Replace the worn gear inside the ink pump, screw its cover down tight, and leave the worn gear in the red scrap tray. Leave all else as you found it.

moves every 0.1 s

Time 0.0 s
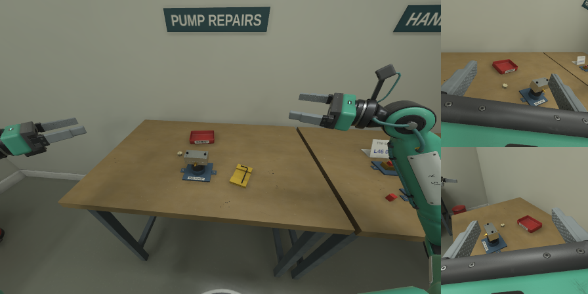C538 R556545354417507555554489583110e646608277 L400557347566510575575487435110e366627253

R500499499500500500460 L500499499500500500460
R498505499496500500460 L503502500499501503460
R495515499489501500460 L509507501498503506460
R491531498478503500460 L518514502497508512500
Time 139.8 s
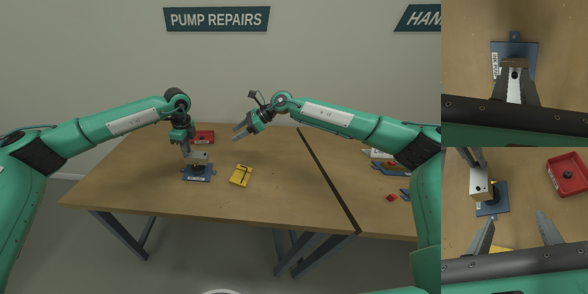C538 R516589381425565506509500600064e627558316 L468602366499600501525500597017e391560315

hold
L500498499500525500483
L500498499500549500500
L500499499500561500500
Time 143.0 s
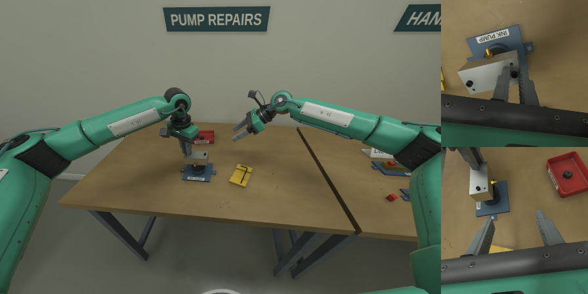C538 R516590381425565506509500600064e627558316 L469602366500600500409500541015e392562315

L499499499500438500500
L500499499500437500500
L500500499500438499500
L500499499501438499500
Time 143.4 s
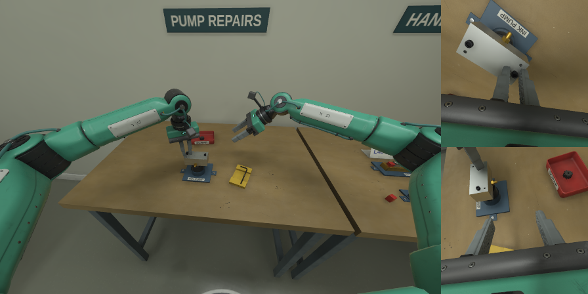C538 R516591381425565506509500600064e627558316 L469603366500600500411500454015e391563315

L499498499500437500500
L499498498500437500500
L500499499500438500500
L500499499500438499500
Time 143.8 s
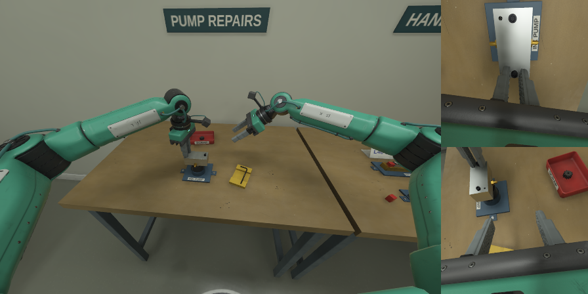C538 R516590381425565506509500600064e628558316 L469603366499600500481500402015e391563315

L500499499500438499500
Re497501502 L499499499500438500500e500496500
L499499499500437500500
L499498499500437500500
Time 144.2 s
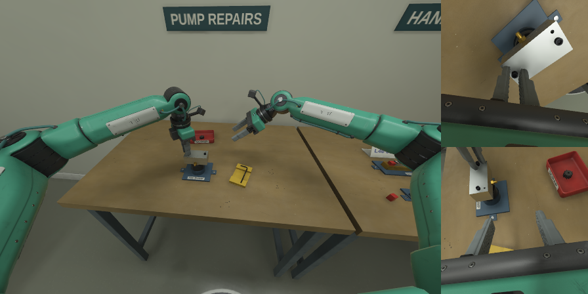C538 R516589381425565506509500600064e627557316 L469601366500600500565500424015e391560315

L500498499500438500500
L500499498500438500500
L499500499500438500500
L499499499500438499500
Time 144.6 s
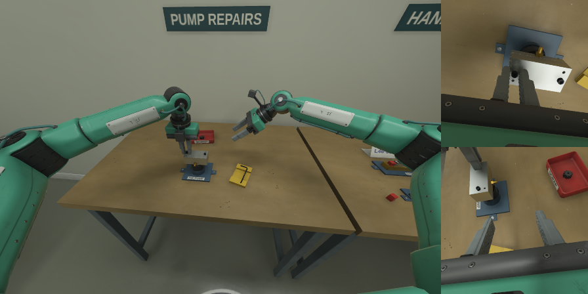C538 R516589381425565506509500600064e627557316 L469601366499600500600501503015e391560315

L499499499500438499500
L500499499500438500500
L500499499500437500500
L500499499500437500500
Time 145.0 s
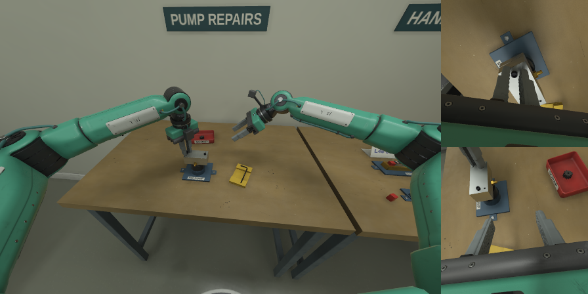C538 R516589381425565506509500600064e627557316 L469601366500600501560500580015e391560315

L499499499500442500500e502497501
L499499499500463500500
L500499498500485499500
hold
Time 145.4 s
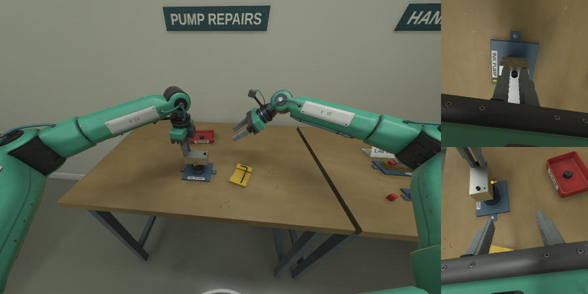C538 R516589381425565506509500600064e627557316 L469601366500600500519500598015e391559315

hold
L500499499500525500485
L500500500500550501500
L500500500500562501500
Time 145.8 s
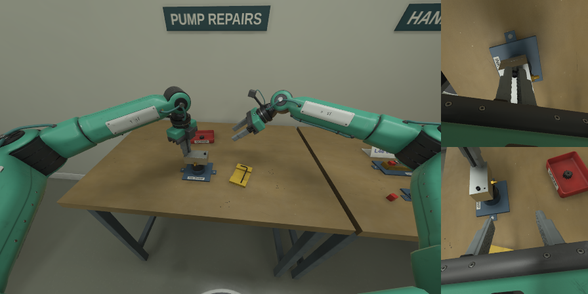C538 R516589381425565507509500600064e627557316 L469601366499600500560500580009e391559315

L500500499500563500500
L500500499500563500500
L499500499501562500500
L499500499501562500500
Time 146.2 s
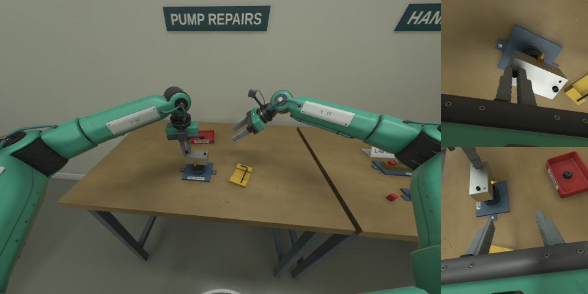C538 R516589381425565506509500600064e627557316 L469601366500600500600500503009e391560315

L499500499500563500500
L500500499500563500500
L500500499500562500500
L500500499501562500500e500499500
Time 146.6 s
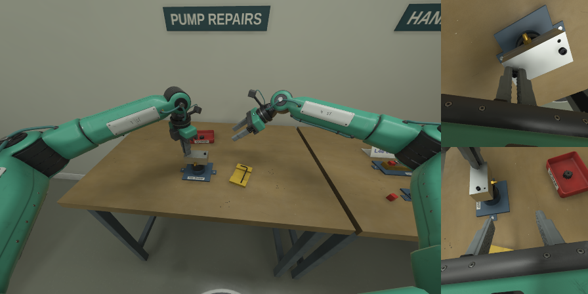C538 R516589381425565506509500600064e627557316 L469601366500600500564500424009e391561315

L500500499501562500500
L500500499500562500500
L500500499500562500500
L500500499500563500500
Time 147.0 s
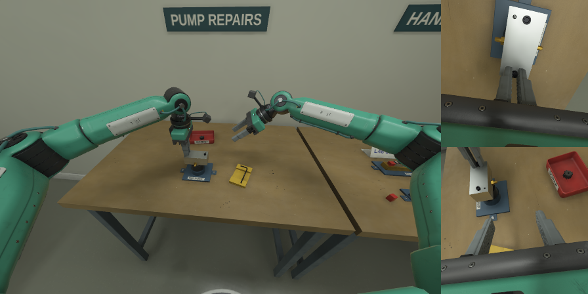C538 R516590381425565506509500600064e628557316 L469602366500600500481500402009e391561315

L500500499500563500500
L500500499501562500500
L500500499501562500500
L499500499500562500500
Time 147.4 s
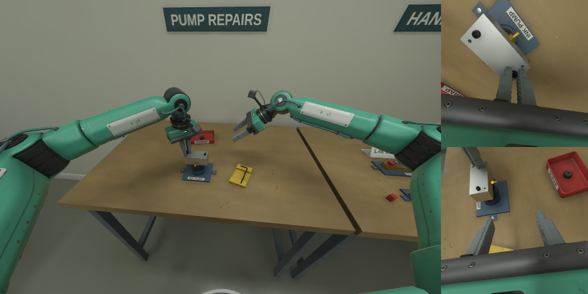C538 R516590381425565506509500600064e627557316 L469602366500600500411500454009e391561315

L500500499500562500500
L500500499500562501500
L500500499501563501500
L500500499501563500500
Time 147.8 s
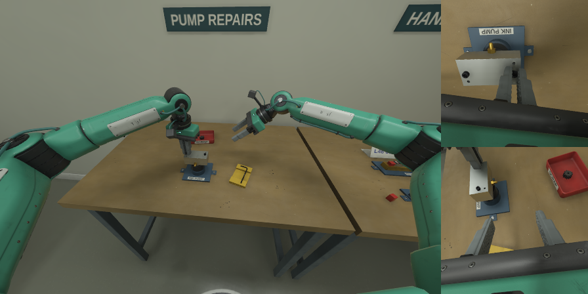C538 R516590381425565506509500600064e627557316 L469602366500600500409499541009e391562315

L500500499500558500500
L499500499500537500500
L500500499500515500500
hold
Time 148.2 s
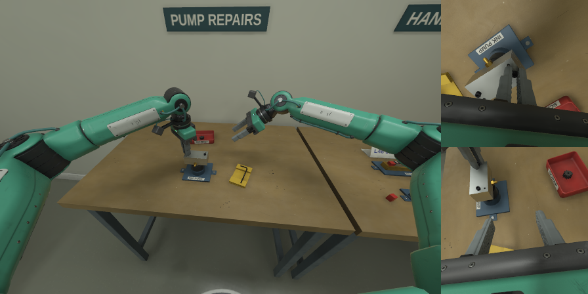C538 R516589381425565506509500600064e627557316 L469602366500600500436500576009e391562315

hold
L500500499500475500510
L499500499500450500506e500499500
L499499499500438499500
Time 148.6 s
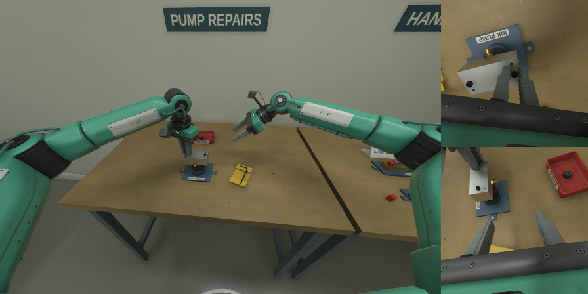C538 R515590381425565506509500600064e627558316 L469603366499600500409499541015e391563315

L499499499500437499500
L500499499500437500500
L500499499500437500500
L500499499500438500500
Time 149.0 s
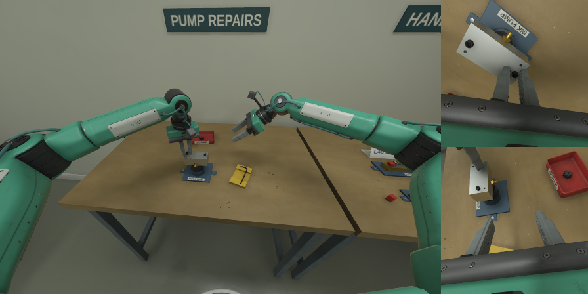C538 R515590381425565506509500600064e627557316 L469603366500600500411500454015e391562315

Re497501502 L499499499500438499500e500498500
L499498499500438499500
L499498499500437500500
L500498499500437500500
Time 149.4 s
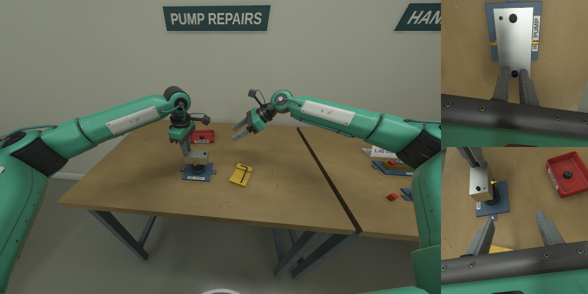C538 R516589381425565506509500600064e627556316 L469601366500600500481500402015e391560315

L500500499500438500500
L499500499500438499500
L499499499500438499500
L499499498500437500500
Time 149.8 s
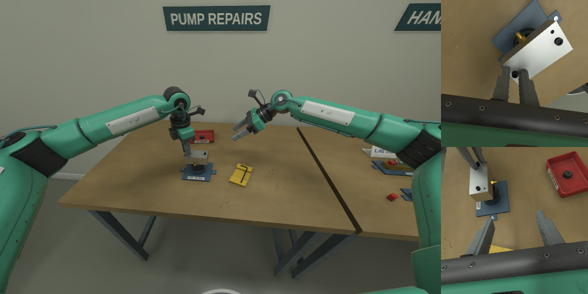C538 R516589381425565506509500600064e627556316 L469601366500600500565500424015e391560315

L500499498500437500500
L500499499500438500500
L500499499500438500500
L499499499500438500500
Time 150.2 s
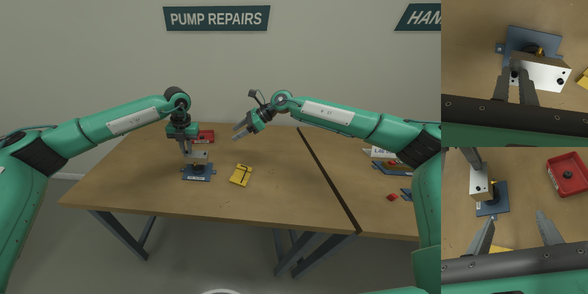C538 R516589381425565506509500600064e627556316 L469601366500600500600500503015e391560315

L499499499500437499500
L499499499500438499500
L500499499500438500500e502496501
L500499499499438500500
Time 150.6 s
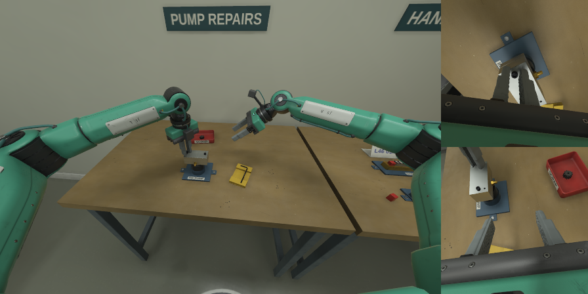C538 R516589381425565506509500600064e628556316 L469602366499600500560500580015e391560315

L500498499500441500500
L500500499500462500500
L500499499
hold
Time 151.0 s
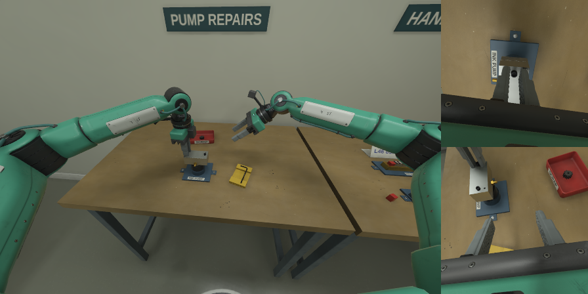C538 R516590381425565506509500600064e627556316 L469602366499600500519500598015e391559315

hold
L499499498500525500485
L499500498500550500500
L499500499500562500500
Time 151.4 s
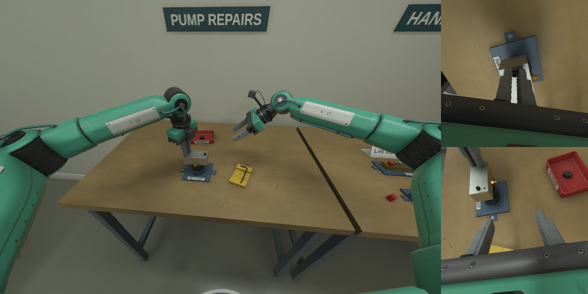C538 R516589381425565506509500600064e627556316 L469602366500600500560500580009e391559315

L499500499500562500500
L499500499500562500500
L499500499500562500500
L499500499501562500500
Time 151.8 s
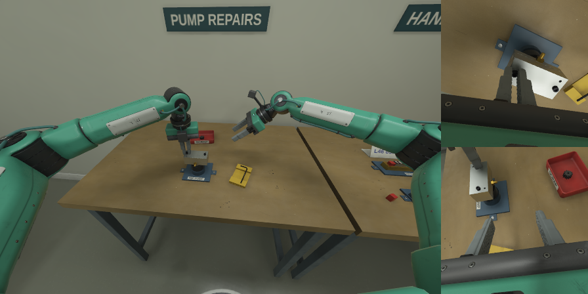C538 R516589381425565507509500600064e627556316 L469602366500600500600500503009e391560315

L499500499501562500500
L499500499500562500500
L499500499500562500500
L499500499500563500500
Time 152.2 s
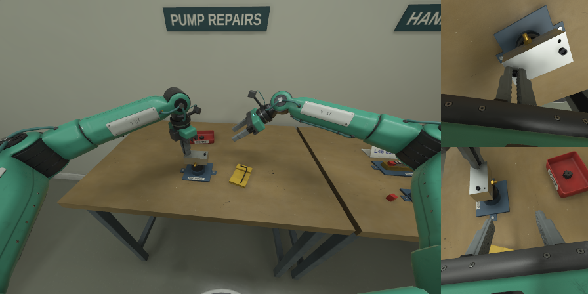C538 R516589381425565506509500600064e627556316 L469602366500600500565500424009e391561315

L499500499501563500500
L499500499501563500500
L499500499500562500500
L499500499500562501500
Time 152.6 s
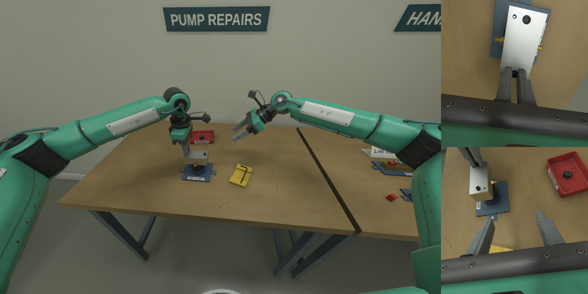C538 R515589381425565506509500600064e627556316 L469602366500600500481500402009e391562315

L500500499501562501500e502497501
L500500498501562500500
L499500498500562500500
L499500498500563500500
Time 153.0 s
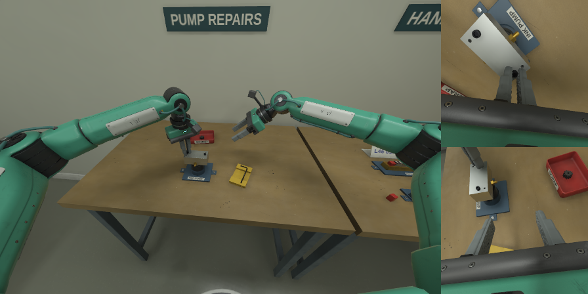C538 R516589381425565506509500600064e627556316 L469602366500600501411500454009e391561315

L499500498500562501500
L499500498500562501500
L499500498500562501500
L499500498500563501500
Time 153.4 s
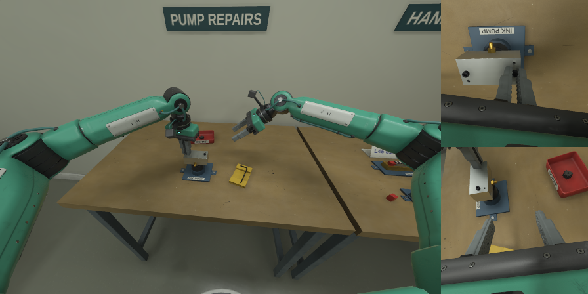C538 R515589381425565506509500600064e627556316 L469602366500600501408500540009e391561315

L499500498500559501500
L499500498500538500500
hold
hold
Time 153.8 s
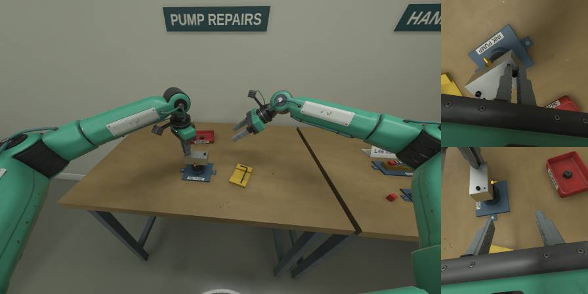C538 R515589381425565506509500600064e627556316 L469602366500600501435500576009e391562315

hold
R503502493495505499460 L499500498500475500510
R508505486489512498460 L499500498499450500506
R514509477481521496460 L499500498499438500500
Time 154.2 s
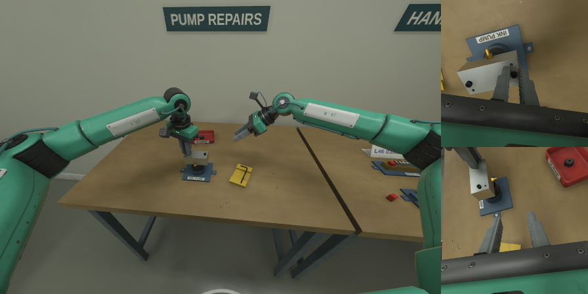C538 R518591377427568508520510597027e630555314 L468602366500600500409500541015e391562315

R519512470476528496474 L500499499500437500500
R522514466473532496500 L500499499500437500500
R524515465472535496500 L500499499500438499500
R523515465473536497500 L499499499500438499500e500498500
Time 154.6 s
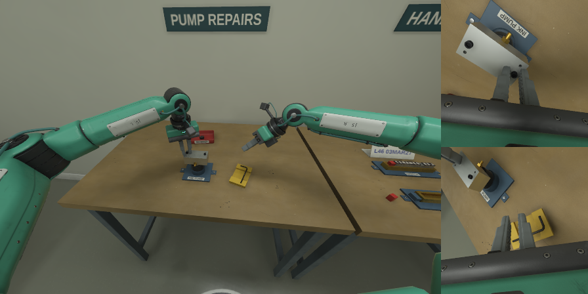C538 R527597364436576513562541567012e638549305 L469602366500600500411500454015e391562315

R523516464474537497500 L499499499500438500500
R520517467475538498500 L500499499500437500500
R516520473476539499500 L500499499500438500500
R505525485478539499500 L499499500500438500500
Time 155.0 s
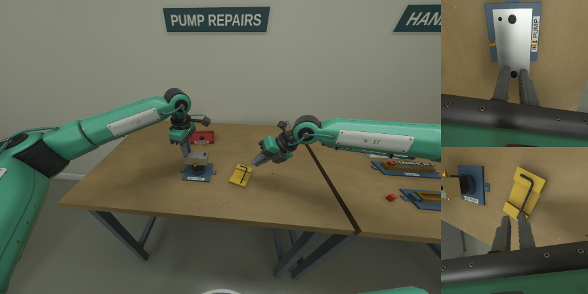C538 R535606352446583518584553508012e644546296 L469602366500600500481500402015e391561315

R494529496480538499500e485491517 L499499499500438500500
R489527502485530499500e481492522 L498499499500438499500
R490519503490522500500e484495518 L498499499500437499500
R495509501495512500500e491498510 L499499499500437500500
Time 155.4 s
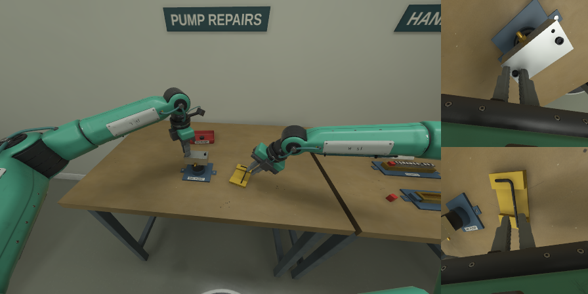C538 R532616352454587521579550465012e639543302 L469602366500600500565500424015e391561315

L501499498500438500500
L500499499500438500500
R499499499 L499499499500437500500e502496501
L499499499500437500500
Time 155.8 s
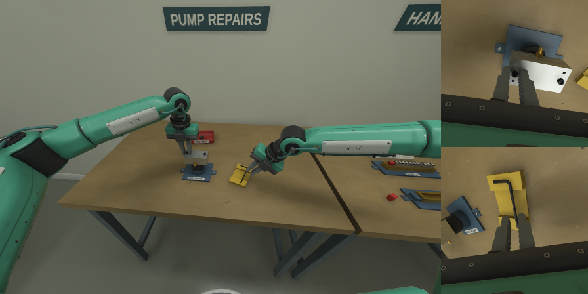C538 R532616353455587521579550464012e638542303 L468601366500600500600500504015e391560315

L500499499500438500500
L500499499500438499500
L500499499500438500500
L499499499500438500500
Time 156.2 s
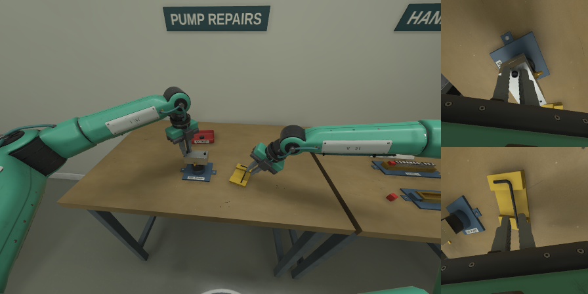C538 R532615353455587521579550464012e638543303 L469601366500600500560500580015e391559315

L500499499500442500500
L499499499500462499500
L499499499500485500500
hold
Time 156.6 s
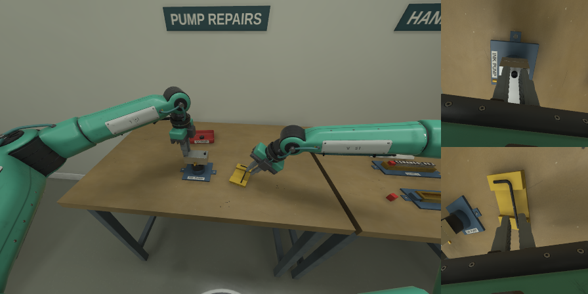C538 R532615353455587521579550464012e638543303 L468601366499600500519500598015e391559315

L500499498500500500500
hold
hold
R495507501 L500500499500525500485
R491515504499501501500 L500500500500550500500
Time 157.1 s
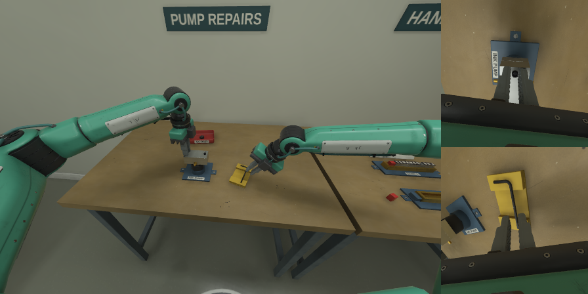C538 R531616353455587521579550464012e637543304 L468601366500600501531500595009e391559315

R490518504 L500500499500562500500
R491515504 L499500499500563500500
R492512502e490501511 L499500499500563500500
R494509502 L499500499501562500500
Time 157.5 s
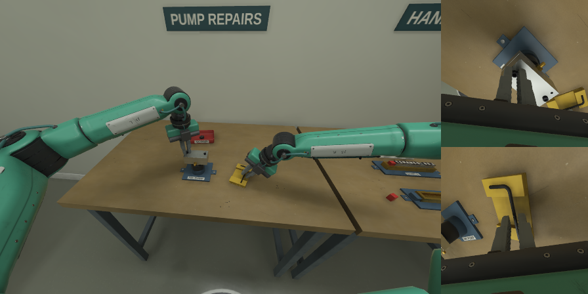C538 R527624355454587520578550463012e633545309 L469601366500600500594500535009e391560315

R496505501 L499500499501562500500
L499500499500562500500
L499500499500562501500
L499500499501562501500
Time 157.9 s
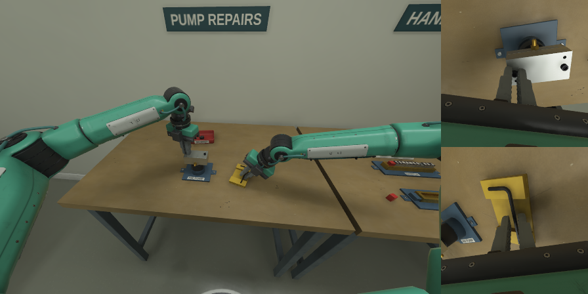C538 R526625355454587520578550463012e632545310 L469602366500600500586500449009e391561315

L499500499501562500500
L499500499500563500500
L499500499500563500500
L499500499500562500500e500499500
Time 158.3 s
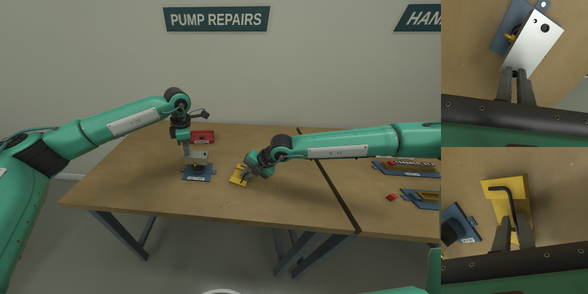C538 R526625355454587520578550463012e632545310 L469602366500600500514500401009e391561315

L499500499500562500500
L499500499501562500500
L499500499501562500500
L499500499500562501500
